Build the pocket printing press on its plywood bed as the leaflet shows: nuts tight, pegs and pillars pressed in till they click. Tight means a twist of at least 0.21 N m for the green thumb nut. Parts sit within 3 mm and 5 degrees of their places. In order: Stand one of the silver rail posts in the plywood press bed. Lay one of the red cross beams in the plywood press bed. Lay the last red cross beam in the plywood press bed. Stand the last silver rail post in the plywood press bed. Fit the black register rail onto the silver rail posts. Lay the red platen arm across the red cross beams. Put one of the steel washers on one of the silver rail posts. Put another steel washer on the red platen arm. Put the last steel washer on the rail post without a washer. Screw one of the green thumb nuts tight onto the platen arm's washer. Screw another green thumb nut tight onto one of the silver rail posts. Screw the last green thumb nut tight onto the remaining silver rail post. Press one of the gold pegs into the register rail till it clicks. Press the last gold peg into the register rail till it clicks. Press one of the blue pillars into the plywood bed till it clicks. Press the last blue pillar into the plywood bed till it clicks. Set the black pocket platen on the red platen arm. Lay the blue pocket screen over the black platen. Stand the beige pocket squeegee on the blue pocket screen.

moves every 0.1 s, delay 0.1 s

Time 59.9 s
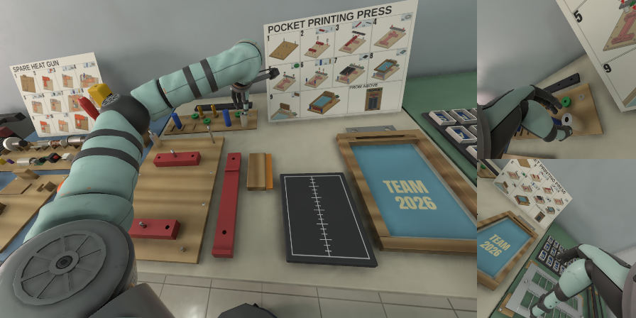C546 R614541271500600500527500596081t513490603i518589604m503590605e615522178 L490581383500600500542500409033t513484605i520438606m505438605e431544331 E536535

hold
hold
hold
L499506499
L500513499
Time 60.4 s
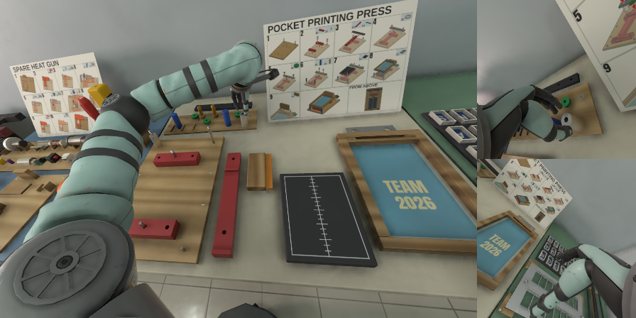C546 R614541271500600500527500596081t513490603i518589604m503590605e615522178 L490581383500600500542500409033t513484605i520438606m505438605e431544330 E536535

L500515499
L499514500
L499508499
hold
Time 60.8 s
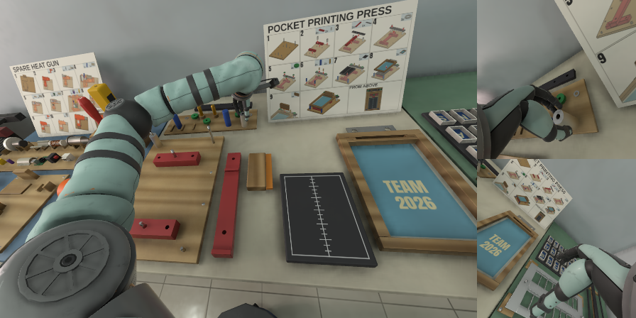C546 R614541271500600500527500596081t513490603i518589604m503590605e615522178 L490588383500600500542500409033t513484605i520438606m505438605e431547330 E536535

hold
Lt500497500i500503500m500503500
Lt500495500i500506500m500505500
Lt500495500m500505500
Lt499495500i500506500m500506500
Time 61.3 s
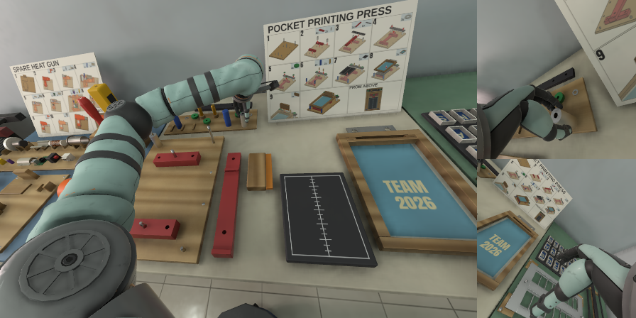C546 R614541271500600500527500596081t513490603i518589604m503590605e615522178 L490588383500600500542500409028t513481605i520441606m505441606e431548331 E536535

Lt499495500i500506500m500506500
Lt500495500i500506500m500506500
Lt500499499i500502499m500501499
Lt501494498i500503499m500502498
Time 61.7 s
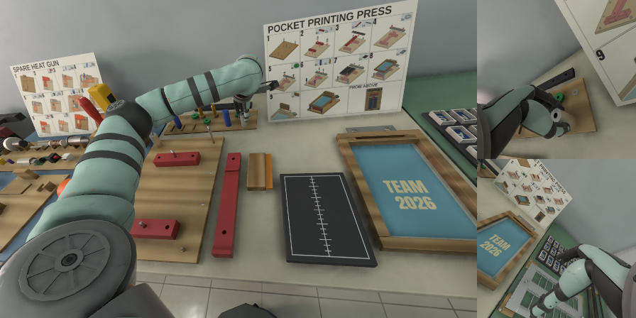C546 R614541271500600500527500596081t513490603i518589604m503590605e615522178 L490588383500600500542500409018t512478605i520447606m505447606e431548330 E536535

Lt501488496i499504498m500504497
Lt501486496i499505498m500506498
L499497499t501492498i499504499m500504499
L499491499
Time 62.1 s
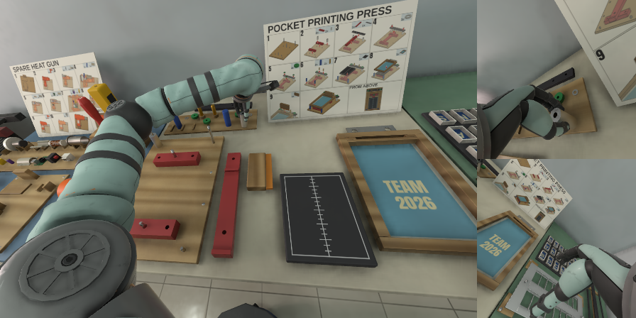C546 R614541271500600500527500596081t513490603i518589604m503590605e615522178 L490588383500600500542500409016t513476604i520447605m506446605e431548330 E536535

L500485499
L500483499
L499484499
L499488499
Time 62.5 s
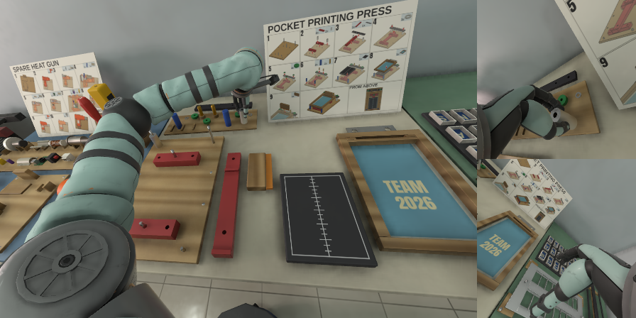C546 R614541271500600500527500596081t513490603i518589604m503590605e615522178 L490584383500600500542500409017t513476604i520447605m506446605e431546330 E536535

L499494499
L500497499
L500497499
hold
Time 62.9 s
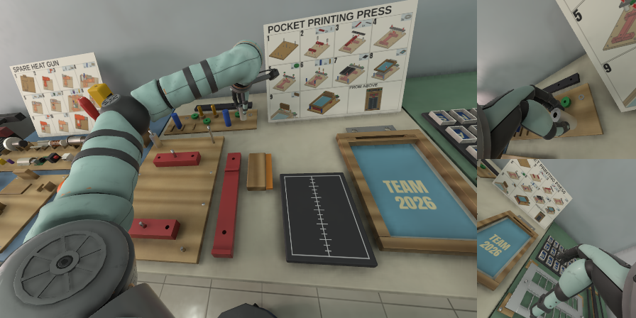C546 R614541271500600500527500596081t513490603i518589604m503590605e615522178 L490581383500600500542500409017t513476604i520447605m506446605e431544330 E536535

L499498499
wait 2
L497489497
L493479494
L484474486
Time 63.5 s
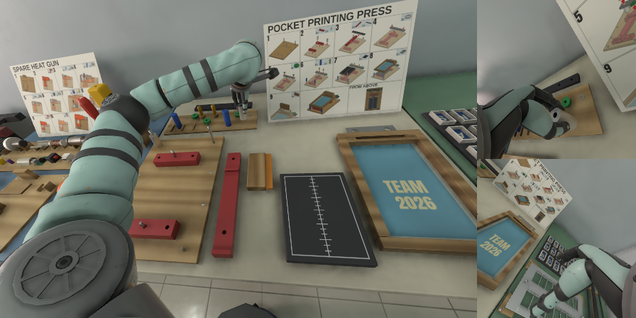C546 R614541271500600500527500596081t513490603i518589604m503590605e615522178 L489579382500600500542500409017t513476604i520447605m506446605e431543330 E536535

L474475478501500500500
L468476474t501491498i499505498m499505498
L466479473t501490498m499506498
L466486472500500500500t501489497i499506498
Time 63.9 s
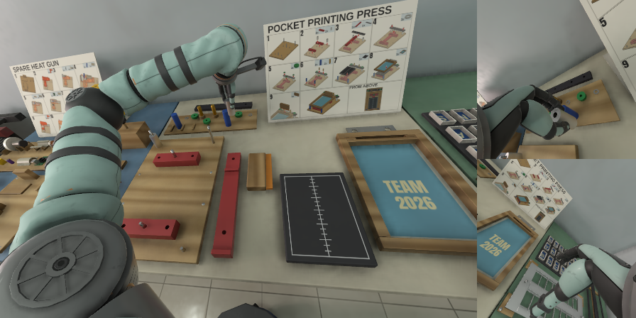C546 R614541271500600500527500596081t513490603i518589604m503590605e615522178 L480569375500600502542502409017t513476604i520447605m506446605e419536326 E536535

L467493472501500501500
L472498477
L480502483
L489503491
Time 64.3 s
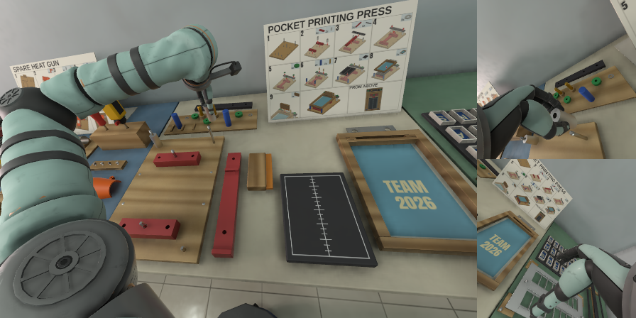C546 R614541271500600500527500596081t513490603i518589604m503590605e615522179 L466566364500600504541504409016t513476604i520447605m505447605e405529316 E536535

L496503497
Lt501491498i499505499m500505498
Lt500493498i500504499m500504498
hold
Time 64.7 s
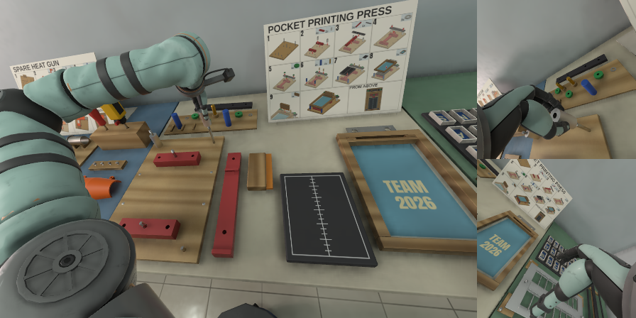C546 R614542271500600500527500596081t513490603i518589604m503590605e615522179 L464568362499600503541503409016t513476604i520447605m505447605e403528314 E536535

hold
L500500499499500500500i499503499
L501502500498500501500
L501503500498500501500
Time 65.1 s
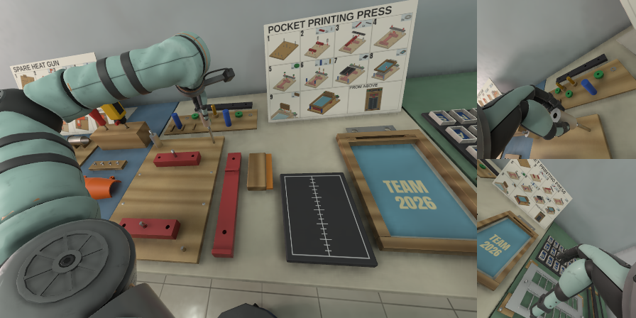C546 R614541271500600500527500596081t513490603i518589604m503590605e615522179 L464568362499600503542503409017t513477604i520448605m505447605e403529314 E536535

L500502499
L499502498
L499503498
L500503499
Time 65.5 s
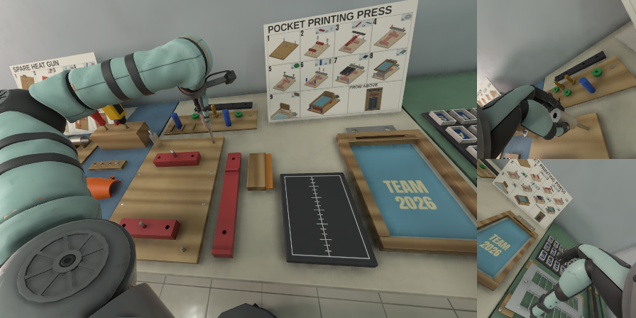C546 R614542271500600500527500596081t513490603i518589604m503590605e615522178 L464570362498600501542501409017t513477604i520447605m505447605e403529314 E536535

L500503499
L500503499
L500503499
Lt501491498i499504499
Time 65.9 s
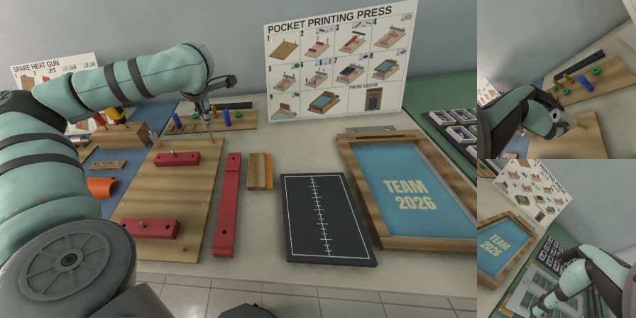C546 R614541271500600500527500596081t513490603i518589604m503590605e615522179 L464572362498600501541501409017t513477604i520448605m505447605e403530315 E536535

hold
L499498499
hold
L499499499
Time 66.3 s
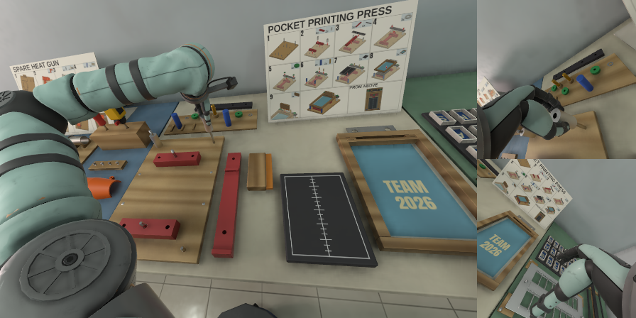C546 R614541271500600500527500596081t513490603i518589604m503590605e615522178 L464573362498600501541501409017t513477604i520447605m505447605e403530315 E536535

L499505499
L500511499
L500516499
L499519499
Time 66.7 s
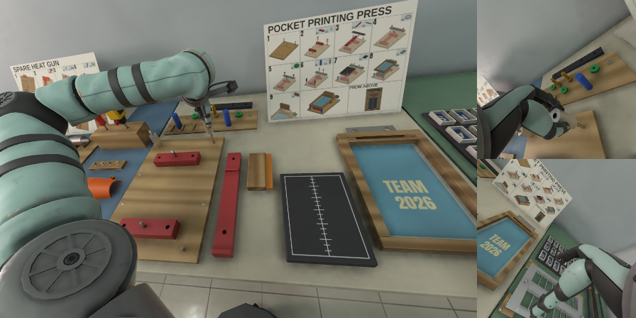C546 R614541271500600500527500596081t513490603i518589604m503590605e615522179 L464575362498600501541501409017t513477604i520447605m505447605e403530315 E536535

L499520499
L500518499
L500513499
L499508499
